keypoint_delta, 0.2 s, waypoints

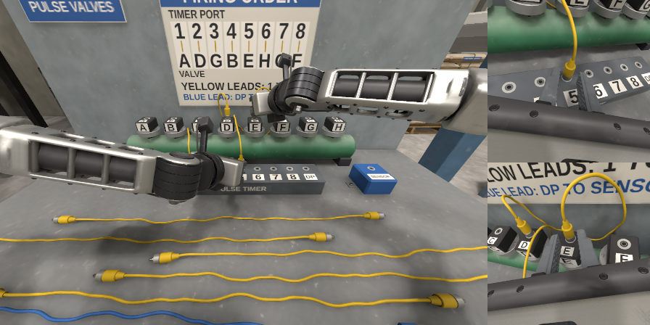R 45 145 516, -32 42 85, 94 -1 35, 26. L -20 243 379, 37 42 83, 91 0 -41, 26. Base. Head 0 32. Camera 327, 0 54 84, 100 0 0

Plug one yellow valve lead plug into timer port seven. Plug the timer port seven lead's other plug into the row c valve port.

R516480458 L481480459500500500500500500 B500500500
